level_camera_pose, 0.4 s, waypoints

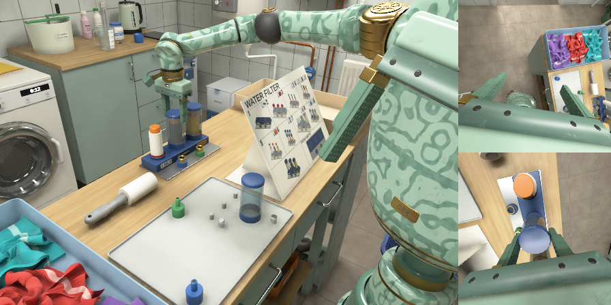R -158 450 985, 1 100 1, -82 0 57, 57. L 129 155 210, -41 91 -11, -52 -13 85, 110. Base. Camera 598, 1 51 86, 100 -3 0
R461613496501600501418500557057 L532539303459591489448487585110 B500500500

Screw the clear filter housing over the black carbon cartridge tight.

R460613496501600502482498598051
